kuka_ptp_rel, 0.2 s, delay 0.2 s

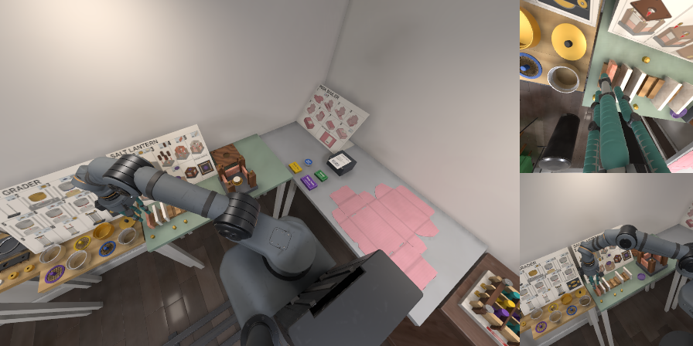R joints -34 -10 66 56 -19 67 -34, 552 426 87, 1 0 -100, 85 -52 1, 33. Torso joints 875. Base. Camera 2 131 839, 50 -31 -81, -52 -85 0

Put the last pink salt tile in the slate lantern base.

PTP_REL {A1 0.03, A2 -0.12, A3 1.38, A4 0.21, A5 0.62, A6 -1.91, A7 0.71}
